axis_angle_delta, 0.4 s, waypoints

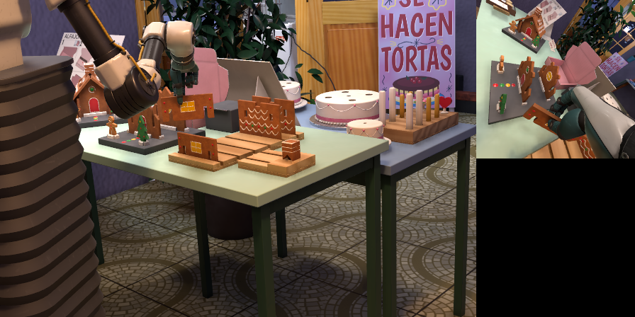R 436 -283 149, 3 4 -100, 94 35 4, 2, tips 16 36 124, 25 53 125, 8 54 125, -9 41 58, -21 38 54. Base. Camera -1359 -1033 536, 91 30 -29, 29 -95 -7

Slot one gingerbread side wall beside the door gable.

position: 4.5 6.4 3.0; rotation: 0.00 -0.01 1.00 27.9; gripper: 0.0; thumb: 0.3 2.4 -1.0; index: -0.4 -1.2 -0.5; middle: -0.2 -1.2 -0.6; ring: 0.0 0.0 0.0; little: 0.1 0.0 0.0
base: 0.0 0.0 0.0
